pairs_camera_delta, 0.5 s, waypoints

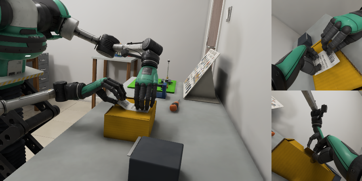R -51 31 803, 81 59 -2, 57 -79 -21, 9, tips 16 34 124, 21 58 124, 4 58 124, -13 57 121, -27 57 110. L 16 50 795, -7 97 24, 18 -23 96, 22, tips 15 -30 122, 21 -68 124, 4 -68 124, -12 -72 122, -27 -74 109. Base. Camera 344, 8 -96 -26

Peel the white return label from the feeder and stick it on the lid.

R: position x=-4 y=-4 z=+0 rotation rx=+0.0 ry=+0.0 rz=+0.1 grip=-3 thumb thumb_x=-1 thumb_y=+3 thumb_z=-1 index index_x=+0 index_y=+0 index_z=+0 middle middle_x=+0 middle_y=+0 middle_z=+0 ring ring_x=+0 ring_y=+0 ring_z=+0 little little_x=+0 little_y=+0 little_z=+0 | L: position x=+0 y=+12 z=+7 rotation rx=+0.6 ry=-0.1 rz=+0.2 grip=+2 thumb thumb_x=+0 thumb_y=+3 thumb_z=+1 index index_x=+0 index_y=+1 index_z=+0 middle middle_x=+0 middle_y=+0 middle_z=+0 ring ring_x=+0 ring_y=+8 ring_z=+0 little little_x=+0 little_y=+9 little_z=+0 | base forward=+0 left=+0 turn_left=+0.0
